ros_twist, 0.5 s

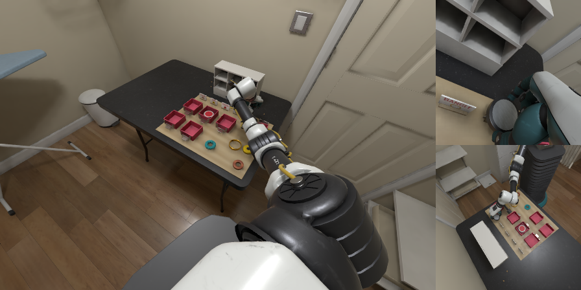R 488 -661 817, 0 0 -100, 12 -99 0, 34, tips 15 14 125, 15 80 125, 6 45 62, -10 43 56, -22 42 51. Base. Head -40 49. Camera 85 -55 1387, 45 -42 -79, -64 -77 4

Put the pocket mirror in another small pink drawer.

twist: {linear: {x: 0.002, y: 0.000, z: -0.002}, angular: {x: 0.00, y: 0.00, z: 0.00}}
gripper: {position: 0.019}
thumb: {thumb_x: 0.000, thumb_y: 0.000, thumb_z: 0.000}
index: {index_x: 0.000, index_y: 0.000, index_z: 0.000}
middle: {middle_x: 0.000, middle_y: 0.000, middle_z: 0.000}
ring: {ring_x: 0.000, ring_y: 0.000, ring_z: 0.000}
little: {little_x: 0.000, little_y: 0.000, little_z: 0.000}
cmd_vel: {linear: {x: 0.187, y: 0.221}, angular: {z: -0.457}}
head: {pan: 0.00, tilt: 0.00}
